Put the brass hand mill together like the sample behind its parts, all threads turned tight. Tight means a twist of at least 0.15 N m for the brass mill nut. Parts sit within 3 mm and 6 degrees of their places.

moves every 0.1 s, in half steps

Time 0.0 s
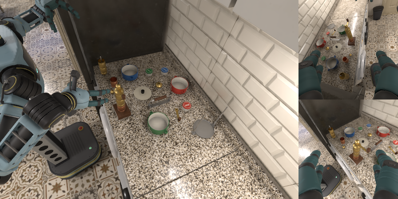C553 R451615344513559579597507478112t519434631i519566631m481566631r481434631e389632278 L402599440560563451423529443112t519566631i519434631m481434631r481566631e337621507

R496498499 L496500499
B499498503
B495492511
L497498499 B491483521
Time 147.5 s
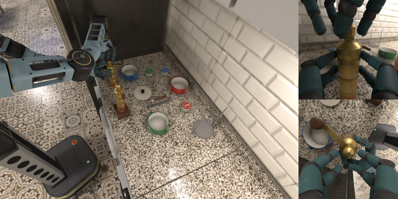C553 R445652436500600500437500422038t519473631i519527631m481522631r481477631e440599360 L447670433600499501501500400040t518529631i519472630m481472631r481529631e323637426

Ri500497500m500502500
Rr500499500
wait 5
R497498499
hold
hold
R499498496500508500500t500503499i500496499m500497499r500503499
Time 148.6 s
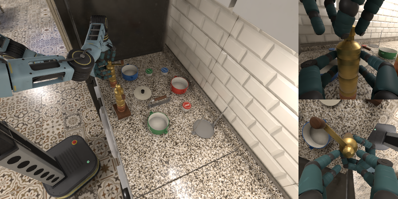C553 R444652437500600500437500422033t519475631i519525631m481524631r481476631e440599360 L447670433600499501501500400040t518529631i519472630m481472631r481529631e323637426

R501498496500514500500t500508498i500488497m500489497r500511497
R502498495500516500500t500504499i500495499m500496499r500505499
R503498497501512502500t500508498i500488497m500488497r500512497
Rt500498501i500504502m500503502r500496502
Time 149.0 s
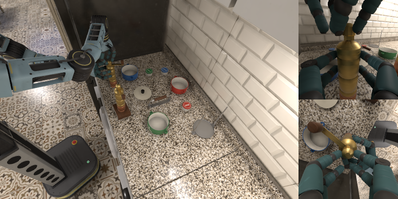C553 R445652436500600500431500428021t519481630i519518630m481516629r481485629e441599360 L447670433600499501501500400040t518529631i519472630m481472631r481529631e323637426

Rm500504502
Rt500497501i500505501r500493502
Rt500504501i500496501m500497501r500503501
Rt500505500i500495500m500496500
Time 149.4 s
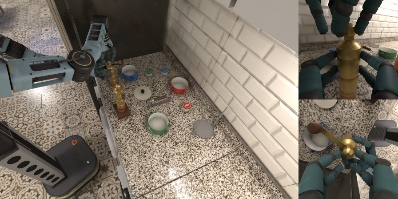C553 R445652436499600500430500428024t519480632i519520632m481519631r481481631e441599359 L447670433600499501501500400040t518529631i519472630m481472631r481529631e323637426

Rt500505500i500494500m500495500
Rt500501499i500498499m500495500r500505500
Rm500495500r500506500
Rm500495500
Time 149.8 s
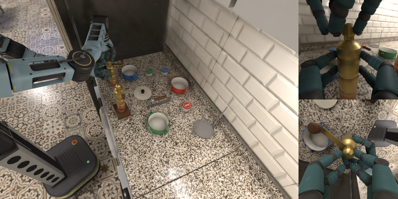C553 R445652436499600500430500428022t519481631i519519632m481513631r481487631e441599359 L447670433600499501501500400040t518529631i519472630m481472631r481529631e323637426

Rm500495500r500506500
Rm500495500r500506500
Rt500501500i500499500m500495500r500506500
Rm500495500
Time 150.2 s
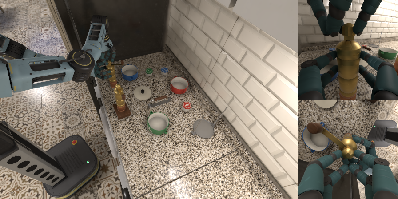C553 R445652436499600500430500428023t519480631i519519632m481508631r481493632e441599359 L447670433600499501501500400040t518529631i519472630m481472631r481529631e323637426

Rt500505498i500492497m500494497r500507496
Rt500515494i500476490m500480488r500521487
Rt500524489i500464480m500468477r500532476
Rt500526487i500462476m500466474r500535473
R499498498499502498500i500462476m500466474r500534473
R499498498499506498500
R499498498500512500500
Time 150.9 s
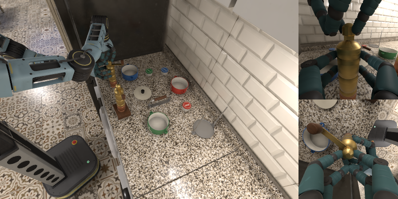C553 R445652436500600500429500429018t519483630i519516631m481505630r481496630e440599360 L447670433600499501501500400040t518529631i519472630m481472631r481529631e323637425

R500498500500516500500
R500498500500516500500
R500498500500516500500
R500498500500516500500
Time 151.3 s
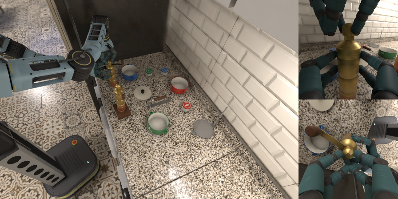C553 R445652437499600500423499436018t518483630i519516631m481505630r481496630e440599360 L447670433600499501501500400040t518529631i519472630m481472631r481529631e323637426

R500498500500514500500
R499498498502510499500
R499498498500500500500
hold
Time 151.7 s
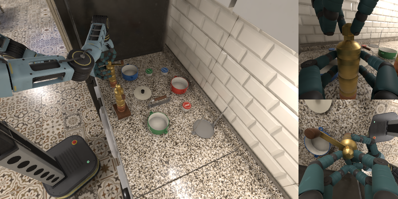C553 R446652437499600500420500440018t518483630i519516631m481505630r481496630e440599360 L447670433600499501501500400040t518529631i519472630m481472631r481529631e323637426

hold
L497498499
hold
hold
R497498499500504500500
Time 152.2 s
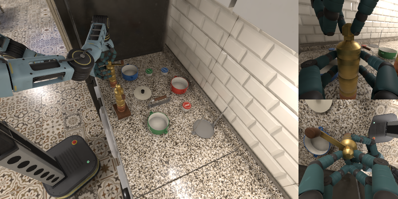C553 R446652437499600500421499439018t518483630i519517631m481505630r481496630e440599360 L447670433600499501501500400040t518529631i519472630m481472631r481529631e323637426

R499498498500510500500
R499498498500516500500
R500498500500518500500
R500498500500514500500
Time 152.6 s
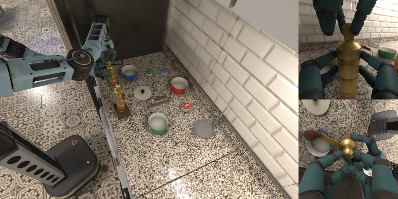C553 R446652437499600499416499446017t518483630i519517631m481505630r481496630e440599361 L447670433600499501501500400040t518529631i519472630m481472631r481529631e323637426

R499498498
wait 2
Rt501518492i499471485m500475483r500525483
Rt500505498i500491497m500492496r500508496
Rt500499500i500501500m500501500r500499500
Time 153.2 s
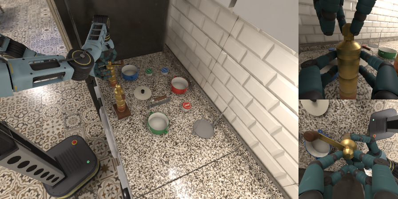C553 R446652437499600499415499447018t518483630i519517631m481506630r481496630e440599361 L447670433600499500500500400040t518529631i519472630m481472631r481529631e323637426

Rt500497500i500503500m500503500r500497500
Rt500495500i500505500m500506500r500494500
Rt501490500i500509499m500515500r500483500
Rt501491501i500507500m500515501
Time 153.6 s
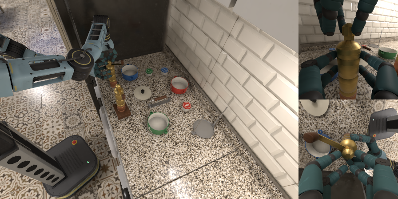C553 R446652437499600499415499447029t518477630i519522631m481512630r481489630e440599361 L447670433600499501501500400040t518529631i519472630m481472631r481529631e323637426

Rt501498501i500503500r500487501
Rt500503500i500499500
Rt500504500m500503500
Rt500502500i500499500r500498500
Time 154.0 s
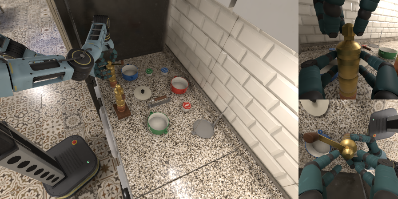C553 R446652437499600499415499448033t518475631i519525631m481524631r481477631e440599361 L447670433600499501501500400040t518529631i519472630m481472631r481529631e323637426

hold
hold
R497482499t500494500i500506500m500506500r500494500 Lt500482495i499529489m499529489r499470489
R497462499r500494500 L499496498t500495499i500509498m500509498r500491498
R499434498 L499494498t500501500i500499500m500499500r500501500
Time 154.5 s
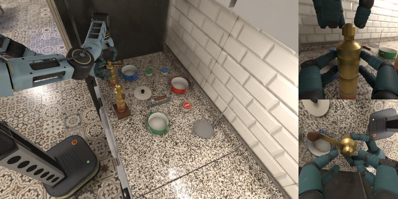C553 R446648437499600500415499448042t518471631i519529631m481529631r481471631e440598361 L447670433600499501501500400042t518529631i519471631m481471631r481530631e323637426

R499420496m500503500 Lt500503500i500497500m500497500r500503500
R499422496 Lt500505500i500495500m500495500r500505500
R497438497 Lt500516500i500484500m500484500r500516500
R497462497
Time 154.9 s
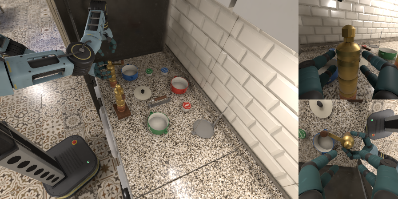C553 R446636437499600500415499448045t518470631i519530631m481530631r481470631e442592361 L447669433600499501501500400061t518540631i519462631m481462631r481538631e323637426

L497498499t500510500i500489500m500489500r500510500
Lt500502500
Lm500499500
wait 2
L487498498
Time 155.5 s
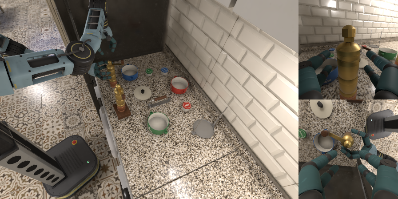C553 R446635437499600500415499448045t518470631i519530631m481530631r481470631e442591361 L447669433600499501501500400074t518545631i519455631m481455631r481545631e323637426

L473498497
L453500498
L438500499
L427498499
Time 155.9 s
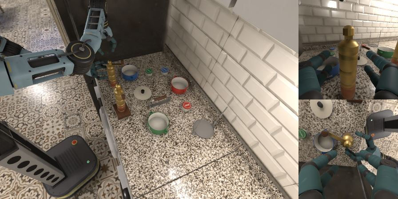C553 R446635437499600500415499448045t518470631i519530631m481530631r481470631e442592361 L440669433600500501501500400074t518545631i519455631m481455631r481545631e315638426

L429498498
L440498498
L457498499
L475500496
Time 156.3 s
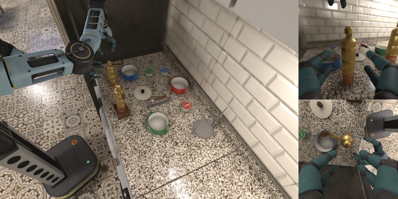C553 R446635437499600499415499448045t518470631i519530631m481530631r481470631e442591361 L429669433600500501501500400074t518545631i519455631m481455631r481545631e305638427

hold
hold
L499498498
hold
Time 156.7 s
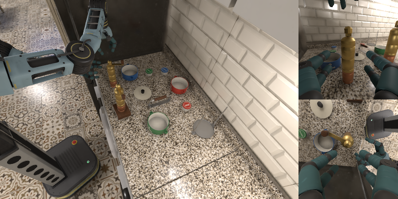C553 R446635437499600499415499448045t518470631i519530631m481530631r481470631e442591362 L428669433600499501501500400074t518545631i519455631m481455631r481545631e303638427

hold
hold
hold
hold
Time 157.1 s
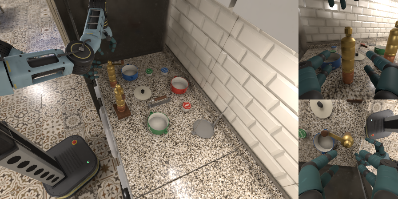C553 R446635437499600499415499448045t518470631i519530631m481530631r481470631e442591361 L428669433600499501501500400074t518545631i519455631m481455631r481545631e303638427

hold
hold
hold
hold
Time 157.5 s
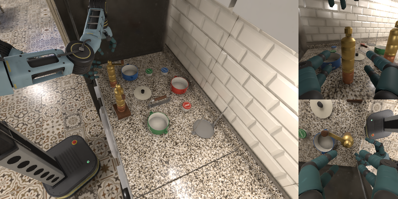C553 R446635437499600499415499448045t518470631i519530631m481530631r481470631e442591361 L428669433600499501501500400074t518545631i519455631m481455631r481545631e303638427

done
